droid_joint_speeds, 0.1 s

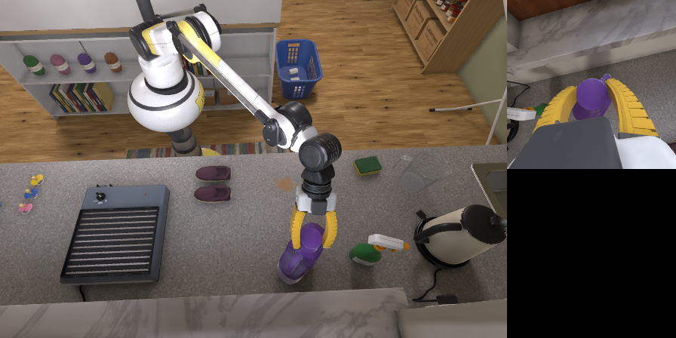R joints 50 63 99 -24 65 47, 518 -742 265, -2 -57 -82, -100 4 -1, 56. Torso joints 273. Camera 367 -916 972, 1 50 -87, 100 -4 -1

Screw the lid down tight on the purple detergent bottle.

[-0.01, -0.04, 0.06, -0.04, -0.02, 0.15, 0.59, 0.000]
